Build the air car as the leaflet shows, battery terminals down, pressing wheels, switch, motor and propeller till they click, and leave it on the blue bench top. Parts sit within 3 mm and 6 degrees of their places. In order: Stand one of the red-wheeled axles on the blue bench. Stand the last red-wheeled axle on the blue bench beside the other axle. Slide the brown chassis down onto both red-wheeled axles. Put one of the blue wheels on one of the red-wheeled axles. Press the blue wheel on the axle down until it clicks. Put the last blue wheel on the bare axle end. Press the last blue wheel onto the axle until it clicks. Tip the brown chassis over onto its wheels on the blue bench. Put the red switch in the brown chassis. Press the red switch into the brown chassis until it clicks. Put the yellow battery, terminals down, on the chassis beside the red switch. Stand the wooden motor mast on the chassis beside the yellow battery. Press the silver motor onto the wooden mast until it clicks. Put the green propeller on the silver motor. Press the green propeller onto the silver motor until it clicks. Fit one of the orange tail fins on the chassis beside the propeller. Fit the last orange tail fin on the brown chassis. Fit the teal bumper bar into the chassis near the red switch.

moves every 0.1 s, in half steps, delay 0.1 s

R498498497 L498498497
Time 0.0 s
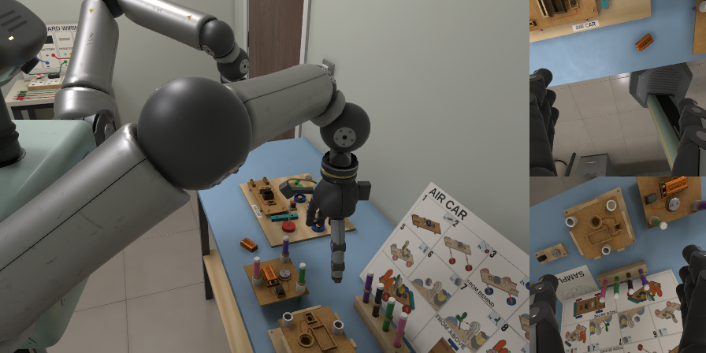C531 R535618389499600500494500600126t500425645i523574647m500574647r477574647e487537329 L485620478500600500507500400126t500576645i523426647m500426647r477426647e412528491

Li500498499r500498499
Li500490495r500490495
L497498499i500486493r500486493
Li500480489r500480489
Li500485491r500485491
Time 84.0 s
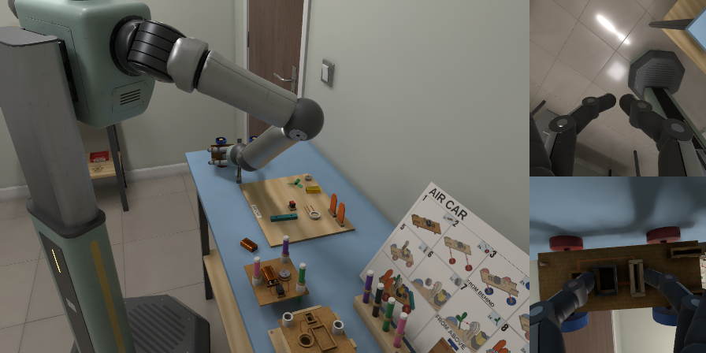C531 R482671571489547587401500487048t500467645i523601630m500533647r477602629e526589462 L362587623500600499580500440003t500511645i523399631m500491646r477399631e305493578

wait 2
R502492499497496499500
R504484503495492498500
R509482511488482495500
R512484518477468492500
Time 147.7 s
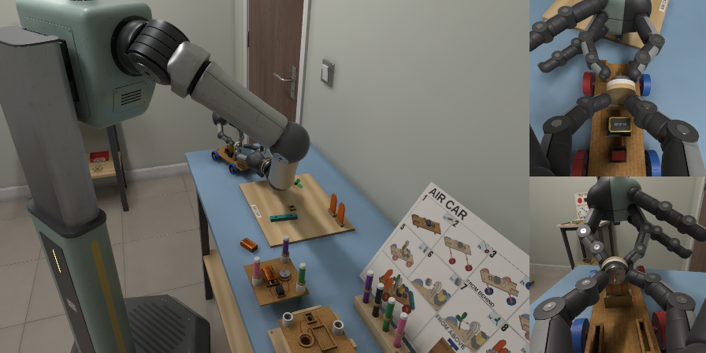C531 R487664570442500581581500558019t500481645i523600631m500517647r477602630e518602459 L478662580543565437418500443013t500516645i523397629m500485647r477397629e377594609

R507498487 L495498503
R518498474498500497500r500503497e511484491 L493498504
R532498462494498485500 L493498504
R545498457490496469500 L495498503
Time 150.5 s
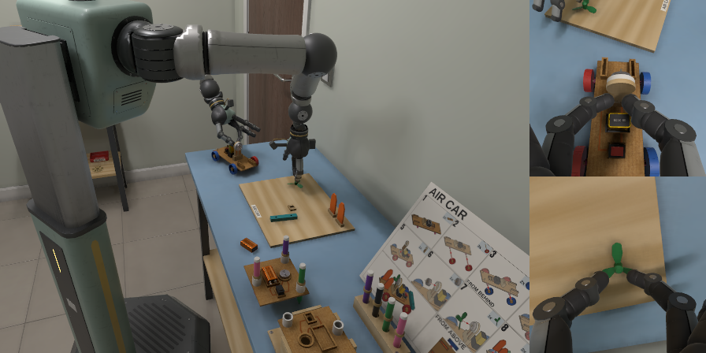C531 R534673541500600500487500599019t500481645i523602629m500517646r477601631e532556481 L477662581545565438419500441005t500513645i523397629m500490645r477397629e375594609

R495526498e496522514 Lt500493497i500501501m500508497r500501501
R496518500e497514511 Lt500498500i500508506m500501501r500508506
R498508501 L497500499t500502501i500498498m500496502r500498498
Lt500500501i500498498m500500501r500498498
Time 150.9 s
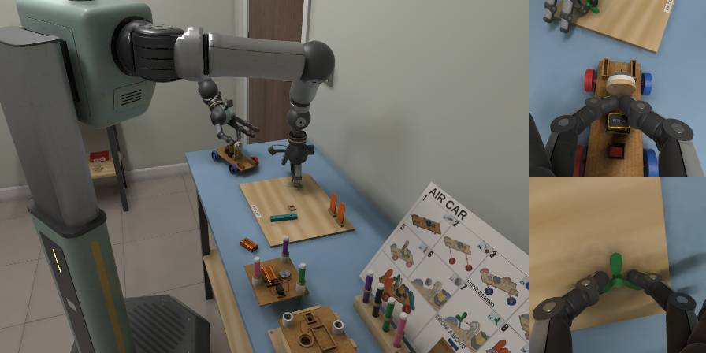C531 R533679541500600500487500599019t500481645i523602629m500517646r477601631e532561482 L477662581547564439420501440000t500509644i523403634m500494645r477403634e372595609

Lt500502501i500494495m500497502r500494495
Lt500501501
Rt500501500m500499500r500502498
R501498497t500504500m500495500
hold
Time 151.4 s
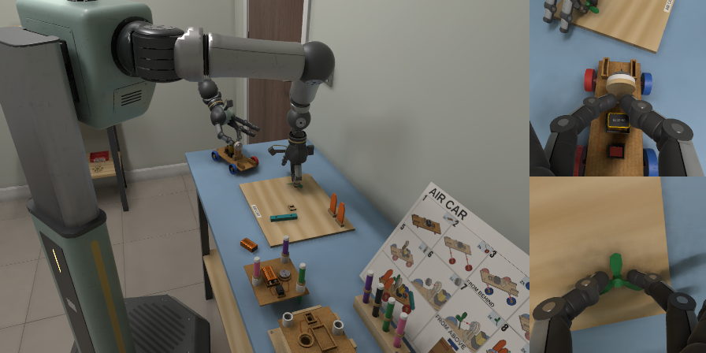C531 R533679541500600500487500599018t500481644i523602629m500517646r477600631e532561482 L477662581547564439420501440002t500511645i523397629m500491647r477397629e372595609

R501498497t500504500m500495500
Rt500504500m500495500
Rt500504500m500495500
Rt500504500m500495500
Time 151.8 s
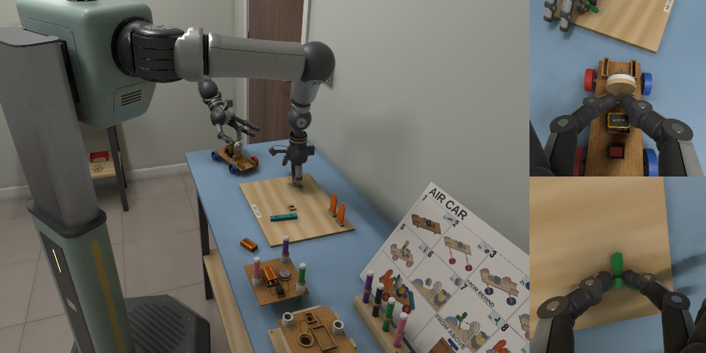C531 R534679540500600500487500599009t500486644i523602629m500512647r477600632e532561482 L477662581547564439420501440002t500511645i523397629m500491647r477397629e372595609

Rt500501499i500499501m500497498r500502498
Ri500498502r500501499
Ri500497503r500499500
Ri500496503
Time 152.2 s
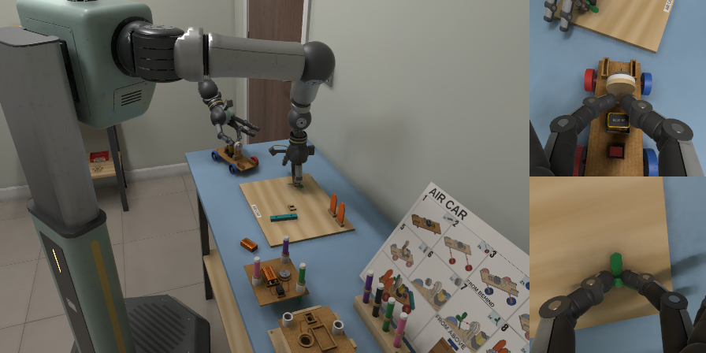C531 R534679540500600500487500599007t500486645i523602630m500511646r477599632e532561482 L477662581547564439420501440002t500511645i523397629m500491647r477397629e372595609

Rt500501500i500495504r500501499
R497496499
R497486499
R498470501500502500500
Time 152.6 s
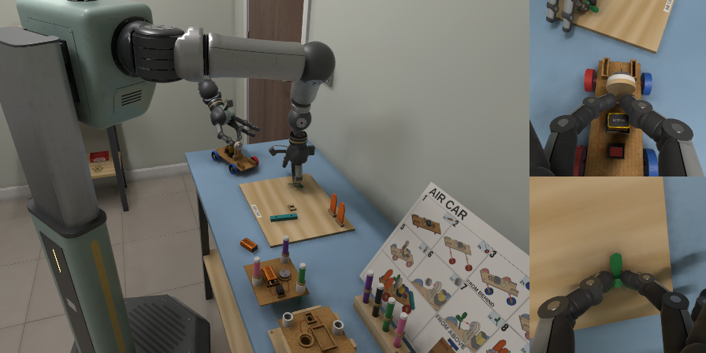C531 R534678540500600500487500599007t500486644i523597634m500511646r477595635e532561482 L477662581547564439420501440002t500511645i523397629m500491647r477397629e372595609

R497448502505506504500i500499501m500498500
R488436502511512512500
R471456509523522526500
R453480519533530539500r500503498
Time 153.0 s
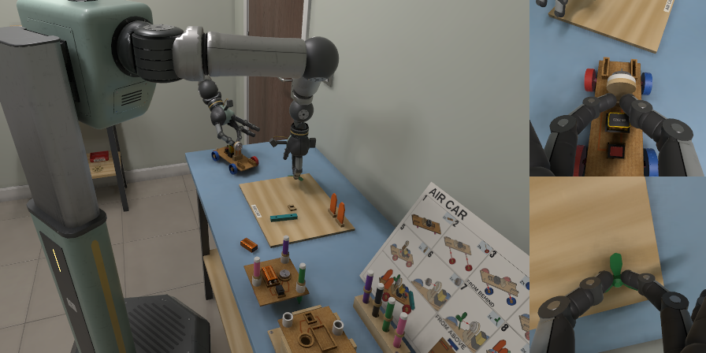C531 R533669541497600504492495600007t500486645i523596635m500511646r477596635e533557476 L477662581547564439420501440002t500511645i523397629m500491647r477397629e372595609

R446494523537534546500
R444494527538536548500t500502499e496530431
R439496527535536551500
R438496528535532554500
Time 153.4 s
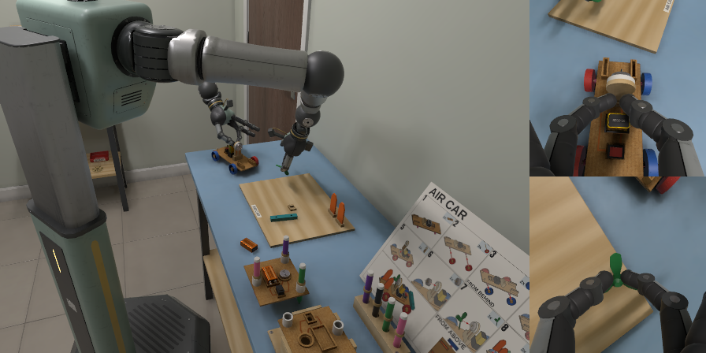C531 R522666547472590533521472594007t500486645i523595635m500511647r477598633e533562459 L477662581547564439420501440002t500511645i523397629m500491647r477397629e372595609

R439498527533530555500m500497499
R440498529530528559500
R440498529529524561500t500501500
R440498529528520562500
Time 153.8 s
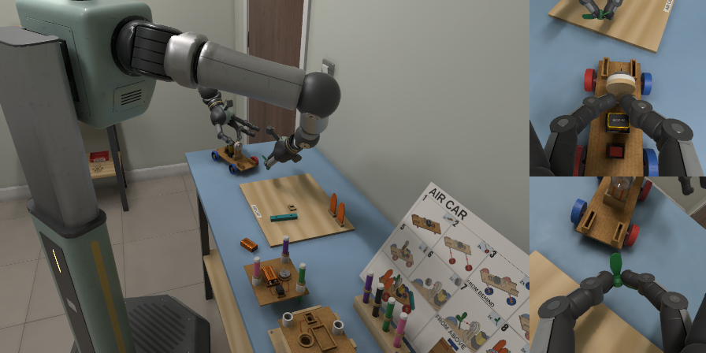C531 R509665554451563560553467578007t500486644i523595635m500511647r477598633e531571450 L477662581547564439420501440002t500511645i523397629m500491647r477397629e372595609

R438500528526516563500e476582515
R438500528524514564500e468596525
R444498527522510561500
R450500521519508551500
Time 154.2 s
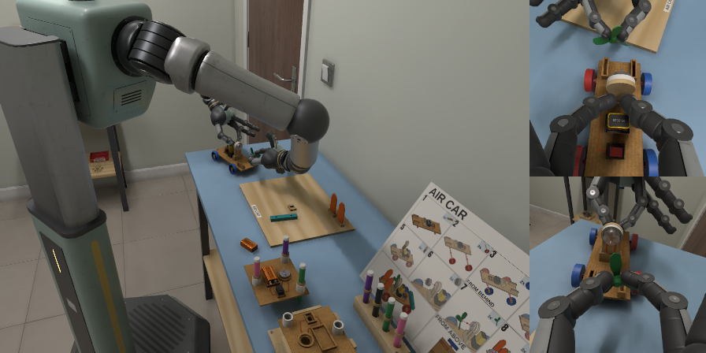C531 R497664561439524575574484565007t500486645i523595635m500511647r477598633e526587452 L477662581547564439420501440002t500511645i523397629m500491647r477397629e372595609

R465500515513506536500
R477500508508504523500
R489498504
hold
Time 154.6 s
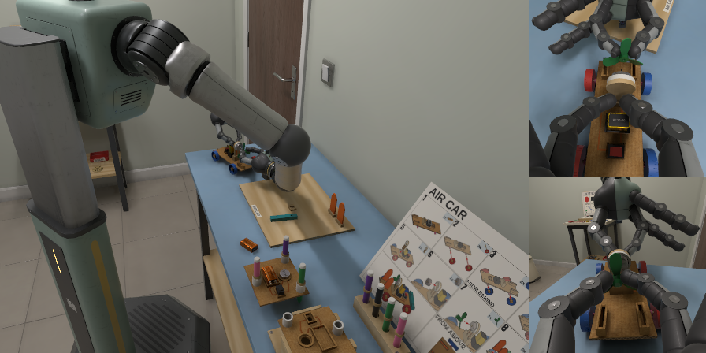C531 R490663564438498579579499562007t500486645i523595635m500510647r477598633e518603454 L477662581547564439420501440002t500511645i523397629m500491647r477397629e372595609

hold
hold
R497498504500502500500 L498498497
R495498507500504500500 L500498496
R494498510500504500500 L500498496
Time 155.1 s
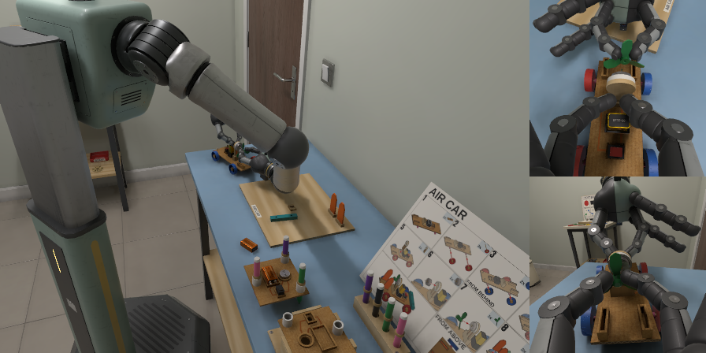C531 R489663565439497579579500561007t500486645i523595635m500510647r477598633e517603454 L477662581547564439420501440002t500511645i523397629m500491647r477397629e373595609

R494496510502504499500 L500498496
hold
R497498502
hold
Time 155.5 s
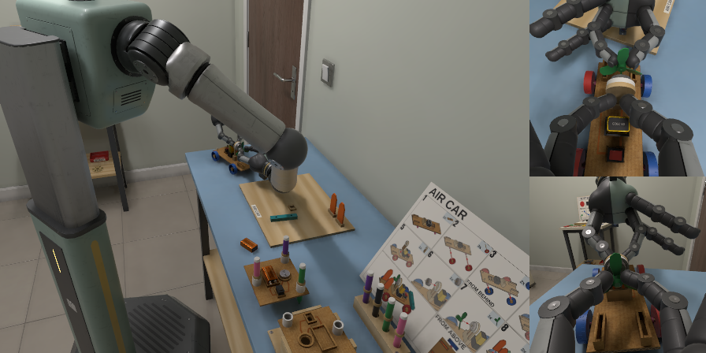C531 R489663567441497581581499559007t500486645i523595635m500510647r477598633e517604454 L478662580547564439420501440002t500511645i523397629m500491647r477397629e373595609

hold
R496498500
R495498503
R492496507
R492496507
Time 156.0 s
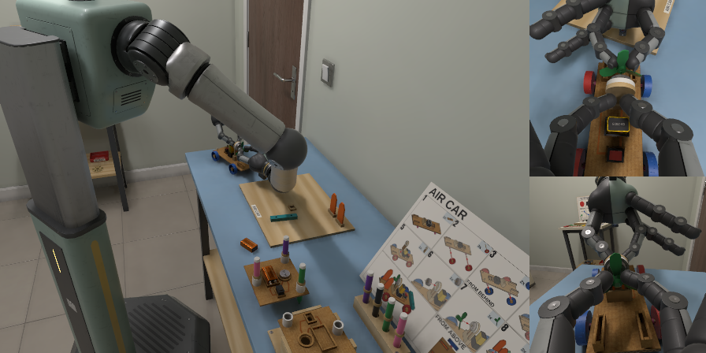C531 R488663567441497581581499559007t500486645i523595635m500510647r477598633e516604455 L478662580547564439420501440002t500511645i523397629m500491647r477397629e373595609

R492498507
R491498505
R495498503
hold
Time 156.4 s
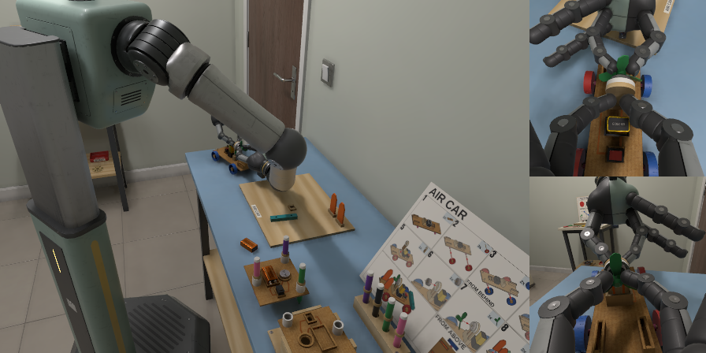C531 R487663569441497581581499559007t500486645i523595635m500510647r477598633e516605456 L478662580547564439420501440002t500511645i523397629m500491647r477397629e373595609

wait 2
R497498499
hold
Rt500502499m500498499
Rt500501500m500499500
Rt500499500m500501500
hold
Rt500499500m500501500
Rt500498500m500501500
Rt500498500m500502500
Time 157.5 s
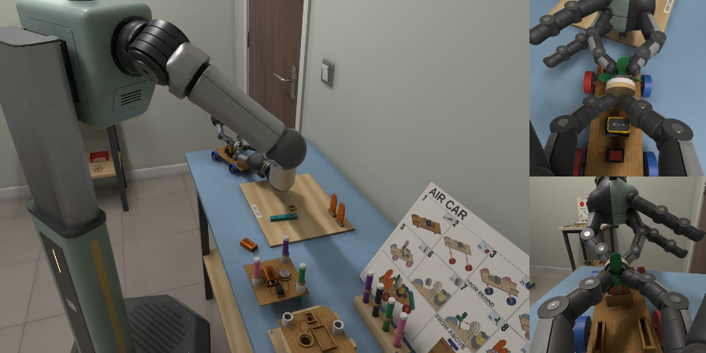C531 R487663569441497581581499559009t500485645i523595635m500512647r477598633e516605456 L478662580547564439420501440002t500511645i523397629m500491647r477397629e373595609

Ri500502499m500503500r500501499
Ri500504497r500503498
R499498498498498501500i500505496r500503497
R502498495497498499500i500504497r500503497
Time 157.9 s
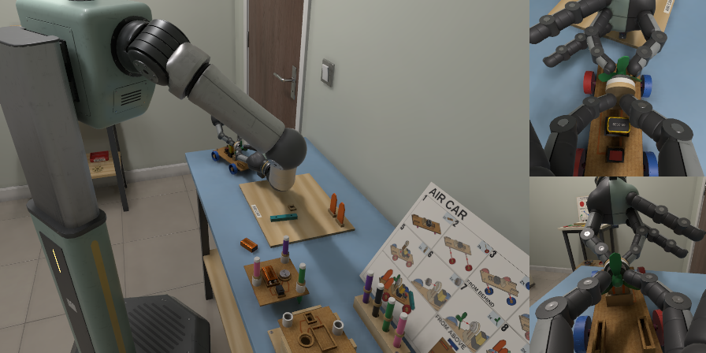C531 R487663569441497581581499559013t500483645i523598633m500514647r477599632e516605456 L478662580547564439420501440002t500511645i523397629m500491647r477397629e373595609

R505500493498498497500r500503497
R506502490498496497500
R506502490496496497500i500502498
R504502491
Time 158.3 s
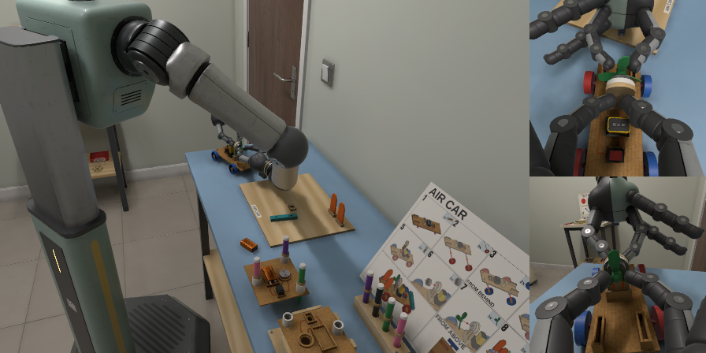C531 R488663567440499580580499560014t500483645i523601630m500515647r477599632e517603456 L478662580547564439420501440002t500511645i523397629m500491647r477397629e373595609

R502500492497498499500
Rr500504496
hold
hold
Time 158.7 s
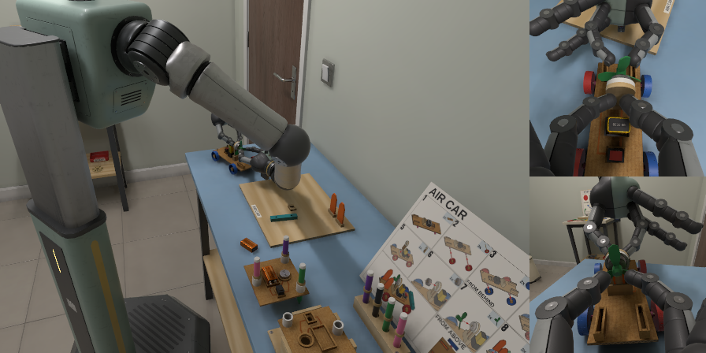C531 R489664566438501579579500562014t500483645i523603629m500515647r477600632e518602455 L478662580547564439420501440002t500511645i523397629m500491647r477397629e373595609

hold
Rt500502500m500497500r500503497
Rt500505500m500495500
hold
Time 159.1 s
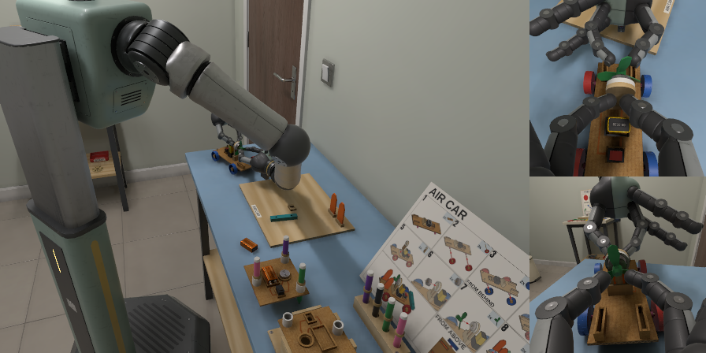C531 R489664566438501579579500562013t500484645i523603629m500514647r477600632e518602455 L478662580547564439420501440002t500511645i523397629m500491647r477397629e373595609

Rt500501500m500497499r500503497
Rt500509497i500497503m500485494r500501499
Rt500502500i500500501m500499500r500503497
Rt500505498i500498501m500493497r500503498
